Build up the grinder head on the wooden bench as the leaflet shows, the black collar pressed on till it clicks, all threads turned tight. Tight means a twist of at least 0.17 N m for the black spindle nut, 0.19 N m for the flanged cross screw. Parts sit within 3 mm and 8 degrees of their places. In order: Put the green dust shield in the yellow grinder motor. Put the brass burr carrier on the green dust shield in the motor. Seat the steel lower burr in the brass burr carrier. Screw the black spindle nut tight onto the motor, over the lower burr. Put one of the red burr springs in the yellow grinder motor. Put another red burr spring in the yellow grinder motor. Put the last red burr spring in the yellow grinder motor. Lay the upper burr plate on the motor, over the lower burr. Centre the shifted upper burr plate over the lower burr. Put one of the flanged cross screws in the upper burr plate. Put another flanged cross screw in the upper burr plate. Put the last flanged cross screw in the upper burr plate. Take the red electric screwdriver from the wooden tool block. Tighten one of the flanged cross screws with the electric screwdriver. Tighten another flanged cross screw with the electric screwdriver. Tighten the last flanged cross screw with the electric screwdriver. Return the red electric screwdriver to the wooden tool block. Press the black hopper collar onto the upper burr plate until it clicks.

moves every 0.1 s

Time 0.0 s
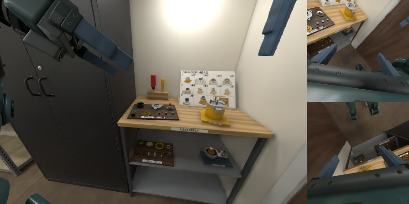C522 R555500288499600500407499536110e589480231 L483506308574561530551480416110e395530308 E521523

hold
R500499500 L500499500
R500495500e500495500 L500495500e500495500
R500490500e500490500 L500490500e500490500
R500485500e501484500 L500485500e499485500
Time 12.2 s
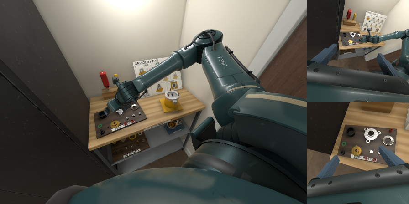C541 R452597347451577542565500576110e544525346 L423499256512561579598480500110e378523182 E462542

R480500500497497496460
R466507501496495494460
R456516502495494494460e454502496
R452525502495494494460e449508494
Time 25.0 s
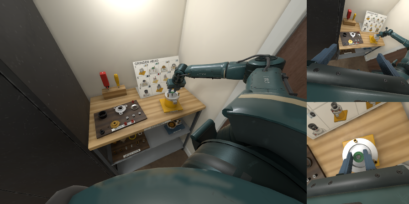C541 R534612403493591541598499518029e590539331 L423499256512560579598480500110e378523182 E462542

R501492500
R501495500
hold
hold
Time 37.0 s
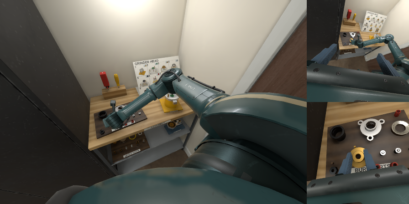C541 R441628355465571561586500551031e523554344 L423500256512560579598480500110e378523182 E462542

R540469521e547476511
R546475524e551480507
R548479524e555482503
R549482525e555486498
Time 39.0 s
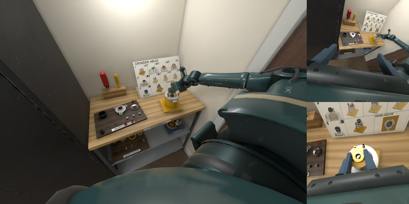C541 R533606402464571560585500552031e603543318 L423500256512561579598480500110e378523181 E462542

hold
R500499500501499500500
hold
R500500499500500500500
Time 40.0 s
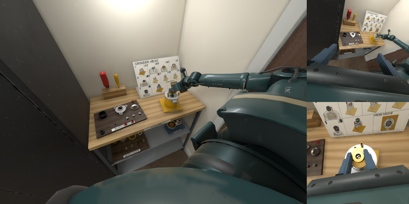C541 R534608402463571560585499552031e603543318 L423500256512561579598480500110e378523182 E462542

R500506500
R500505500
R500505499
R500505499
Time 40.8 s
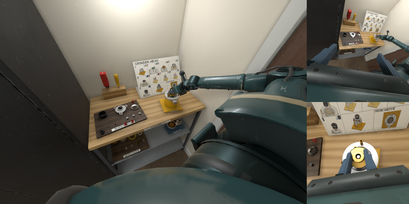C541 R534612402463571560585499552031e601543319 L423500256512561579598480500110e378523181 E462542

R500505500
R500506500
R500506500
R500505499
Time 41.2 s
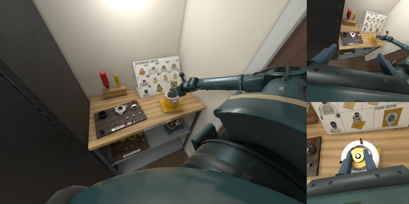C541 R533615402463571560585500552031e601543320 L423500256512561579598480500110e378523181 E462542

R500505500
R500505500
R500505500
R500500500
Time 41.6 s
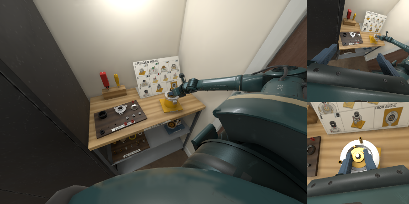C541 R533616403463570561585499552031e600543321 L423500256512560579598480500110e378523182 E462542

hold
hold
hold
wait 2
R500500500500500500510
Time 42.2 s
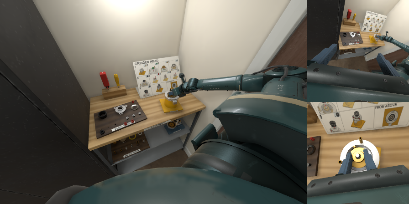C541 R533616402463571560585499552031e600543321 L423500256512561579598480500110e378523182 E462542

R500500500500500500508
hold
hold
R500498500
R500490500
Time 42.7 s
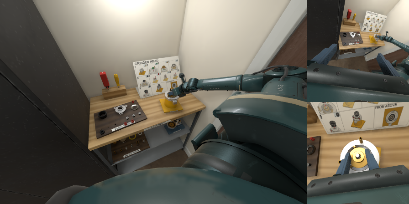C541 R534616402463571560585499552039e600543320 L423500256512561579598480500110e378523182 E462542

R500482500
R499478500
R493479499499499500531
R476485497
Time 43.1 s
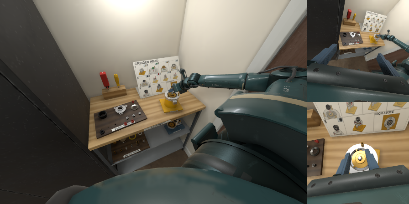C541 R533608402463571560585500553041e602543318 L423500256512561579598480500110e378523182 E462542

R459493494499499499500
R448500493499498499500
R445505493499498499500
R445508492499499499500
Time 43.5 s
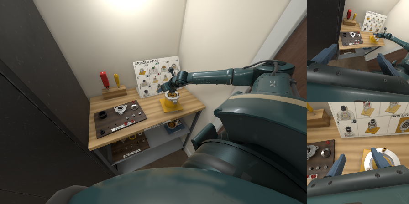C541 R513607400463572558584500555070e593542328 L423500256512561579598480500110e378523182 E462542

R445511492499499499500e460497531
R446513492499499499500e457498528
R446515493499499499500e454500525
R447518492499499500500
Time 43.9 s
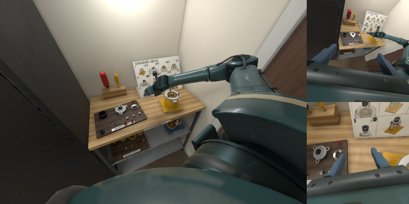C541 R491612396463574556583499556070e575541340 L423499256512561579598480500110e378523182 E462542

R448520492499499500500
R451523493499499499500
R456527493499498499500
R465528495
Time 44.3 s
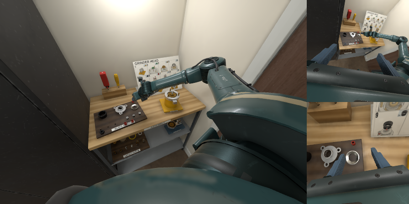C541 R470621393463575554582499557070e556546346 L423499256512561579598480500110e378522182 E462542

R476528496499499500500e469513503
R487522498e480510501
R494515499
R499508500
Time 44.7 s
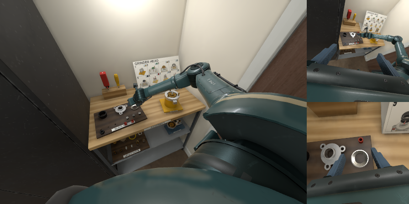C541 R463631392463576553582500558070e547551347 L423499256512561579598480500110e378523182 E462542

hold
hold
R500508500
R500516500
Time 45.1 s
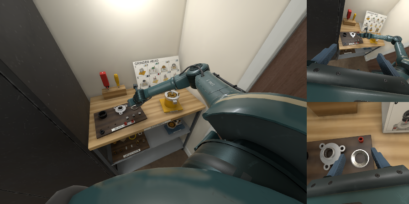C541 R463633392462576553582500558070e546552347 L423499256512560579598480500110e378523182 E462542

R500520500
R500516501
R500509500
hold
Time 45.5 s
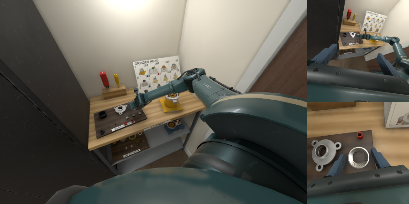C541 R463639392462576553582500558070e544556346 L423499256512561579598480500110e378523182 E462542

hold
R500500500500500500480
hold
hold
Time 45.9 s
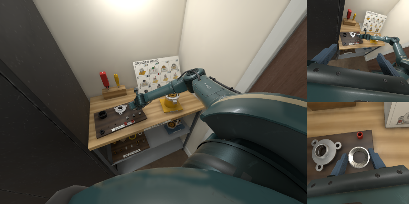C541 R463639392462576553582500558057e544556346 L423499256512561579598480500110e378523182 E462542

hold
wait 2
R500491500
R501481500500501500500
R508468502500503500500e514481502
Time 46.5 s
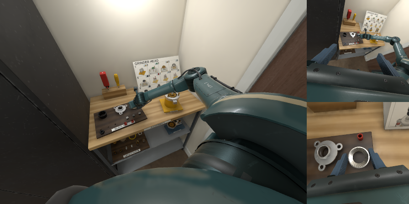C541 R463636392463576553582500558057e546555346 L423499256512561579598480500110e378523182 E462542

R519461503500505500500e523476501
R532460505500506500500e532474499
R541464506500507500500
R548470508500508500500
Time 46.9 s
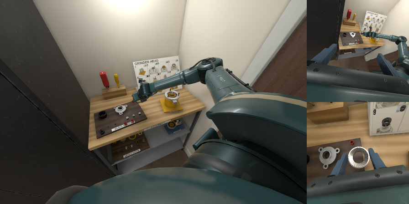C541 R475620394467576556586500551057e558545346 L423499256512560579598480500110e378523182 E462542

R551473508500508500500
R554477508500507500500
R555480508500507500500
R556483509500508500500
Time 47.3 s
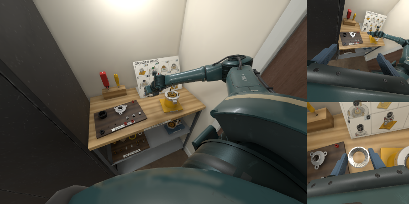C541 R497610397473576560591500541057e577542339 L423499257512560579598480500110e378523182 E462542

R556486509500508500500
R556489509500508500500
R555492508500508500500
R550495507500508500500
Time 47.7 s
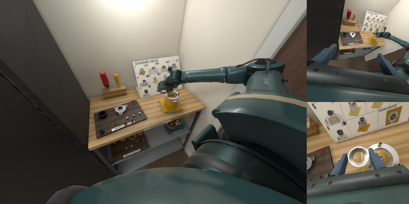C541 R520605401480576562595500530057e592542329 L423499256512561579598480500110e378523182 E462542

R542499506500508499500
R530504504500506499500
R519507503500505500500
R509505501
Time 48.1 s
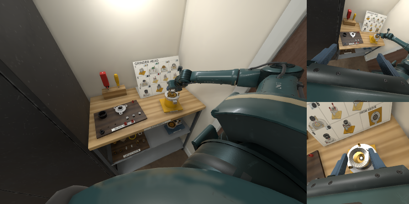C541 R533606403486576564598500522057e598542323 L423499256512561579598480500110e378523182 E462542

hold
hold
hold
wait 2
R500502500
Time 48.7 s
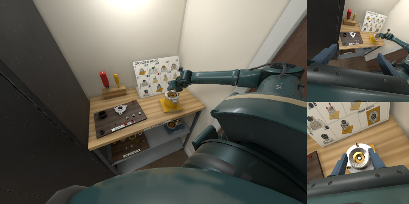C541 R534607403486576564598500521057e598542323 L423499256512561579598480500110e378523182 E462542

R500504500
R500506500
R499505500
R500505500
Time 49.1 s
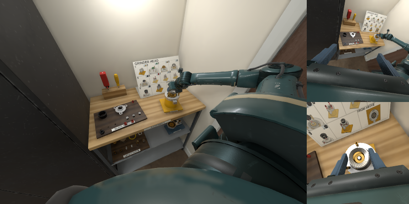C541 R534609403486576564598500521057e597543324 L423499256512561579598480500110e378523182 E462542

R500505500
R500505500
R500505500
R500506500
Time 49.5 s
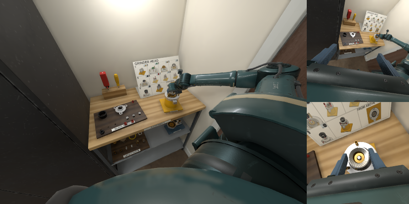C541 R534611403486576564598500521057e597543324 L423499256512561579598480500110e378523182 E462542

R500506500
R500505500
R500505500
R500505500
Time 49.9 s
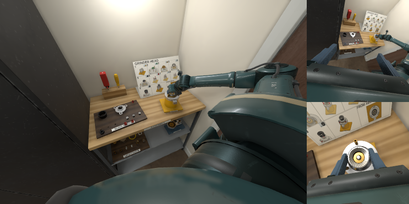C541 R534614403486576564598500521057e596543325 L423499256512561579598480500110e378523182 E462542

R500505499
R500505499
R500505499
R500500500
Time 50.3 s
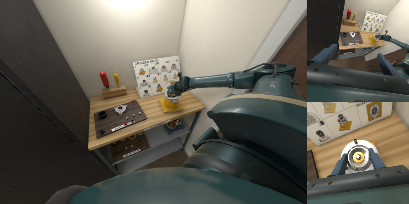C541 R534615403486575564598500521057e596543326 L423499256512560579598480500110e378523182 E462542

hold
R500500500
hold
hold
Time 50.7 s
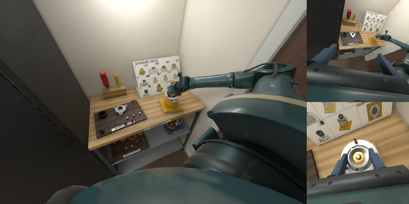C541 R534615403486576564598500521057e596543325 L423499256512561579598480500110e378523182 E462542

hold
R500500500500500500510
R500500500500500500506
hold
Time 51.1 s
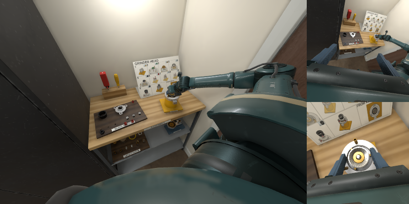C541 R534615403486576564598500521063e596543325 L423499256512561579598480500110e378523182 E462542

R500495500
R500487500
R499480500
R499479499499499500473
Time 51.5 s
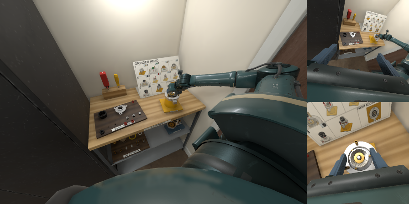C541 R534610403486576564598500521063e597543324 L423499256512561579598480500110e378523182 E462542

R488484493496496499500
R472490484492492498500
R458496476491490497500
R453500473491490497500
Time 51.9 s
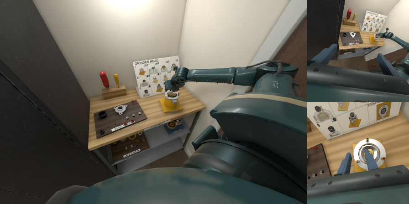C541 R524606397483581556595500530036e594542327 L423499256512561579598480500110e378523182 E462542

R451503471492491497500
R451504472492492497500e472496523
R451505471492492497500e468496523
R451505472493492497500e466497521
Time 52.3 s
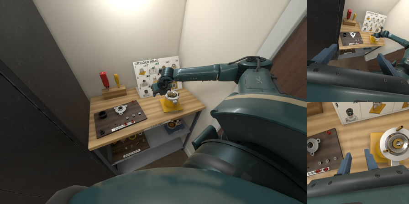C541 R504607385480588544591500541036e583541336 L423500256512561579598480500110e378523181 E462542

R451506471493492497500e462499520
R452506472493492497500e460498519
R452507472493492496500e457499518
R452508472494492496500e455500515
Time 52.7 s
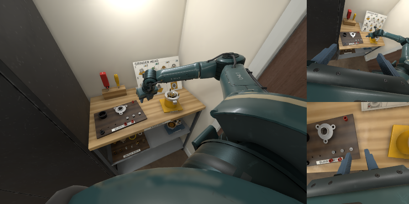C541 R484610374480593532586500552036e566541344 L423500256512561579598480500110e378523181 E462542

R452508471494492496500e452501513
R453508472494492496500e451502510
R453509472494492496500e450502506
R453510472494493496500
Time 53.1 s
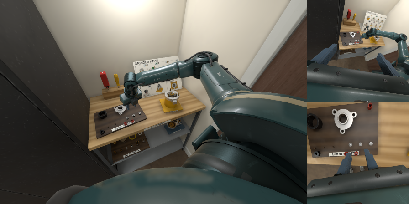C541 R464613362483596522579500561036e546541347 L423499256512561579598480500110e378523182 E462542

R453511472494493496500
R453512472494492496500
R454514473495492495500
R454514473495492495500
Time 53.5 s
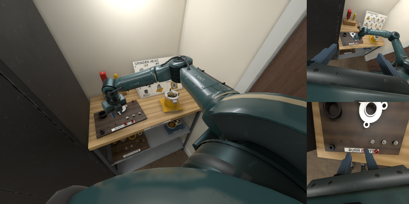C541 R444618350488598512572500569036e524545345 L423499257512561579598480500110e378523182 E462542

R456517473495491495500
R458520474494491494500
R464522478495492494500
R471523483496493495500
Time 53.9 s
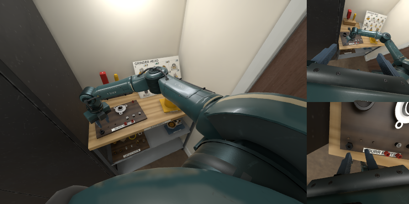C541 R427626340496600503563500578036e502552336 L423499256512561579598480500110e378523182 E462542

R482521489497494497500
R491517494498496498500
R497510499499498499500
R499504500
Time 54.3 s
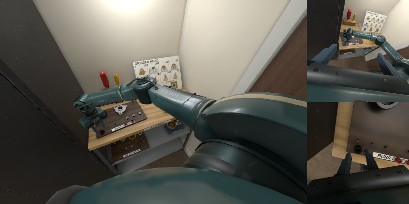C541 R422634336499600500558500581036e494557329 L423499256512561579598480500110e378523182 E462542

hold
hold
hold
hold
R500508501
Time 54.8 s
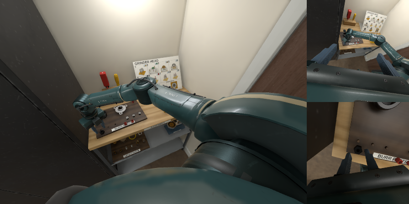C541 R422634337499600500558500582036e494557329 L423499256512561579598480500110e378523182 E462542

R500516501500501499500
R501520500
R500516499
R500509499
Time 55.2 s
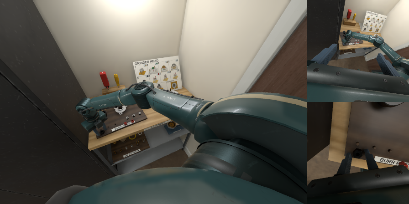C541 R422640337500600500559500581036e492561327 L423499256512561579598480500110e378523182 E462542

R500503500
hold
R500501500500500500481
hold
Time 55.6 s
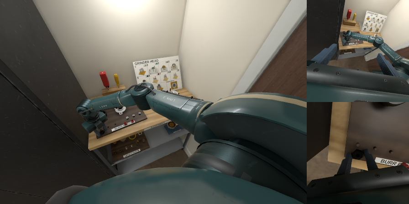C541 R422641337500600500559500581030e492561326 L423499256512561579598480500110e378523182 E462542

R500500500
hold
hold
hold
R500491500
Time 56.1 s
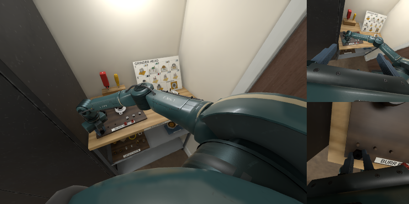C541 R422641337500600500559500581023e492561326 L423499256512561579598480500110e378523182 E462542

R502482501
R510472506500499501500
R520467511500498501500
R531467518500498500500
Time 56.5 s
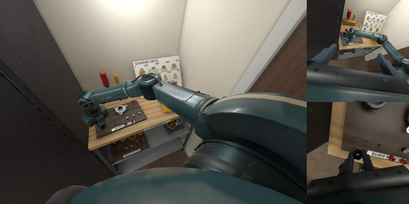C541 R427629340499600500557500582023e498555333 L423499256512560579598480500110e378523182 E462542

R539472522499497499500
R544477526499497499500
R546480527
R547483527500498500500e545484517
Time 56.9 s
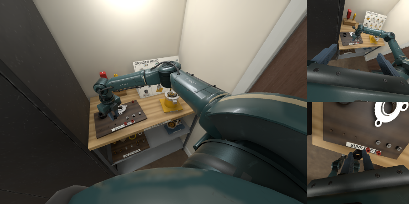C541 R446620350499600500555500584023e516548343 L423499256512560579598480500110e378523182 E462542

R547485526500497500500
R547486527
R547487527500498499500
R548489527500498499500
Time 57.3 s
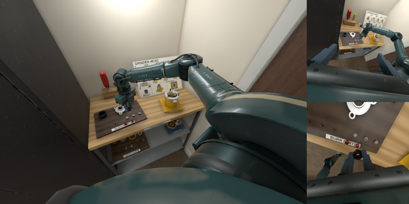C541 R465614361500600500551500586023e535543347 L423499256512560579598480500110e378523182 E462542

R548490527500497500500
R548490528
R548491528500498500500
R548492528500498499500
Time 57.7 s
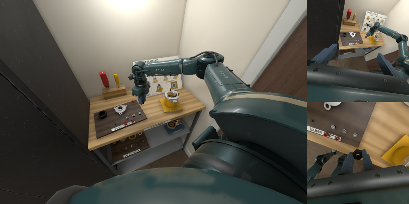C541 R485610373499600500549500587023e553541347 L423499256512560579598480500110e378523182 E462542

R548493527500497499500
R548493527
R548494528500498500500e528496491
R548495528500498500500e524496492
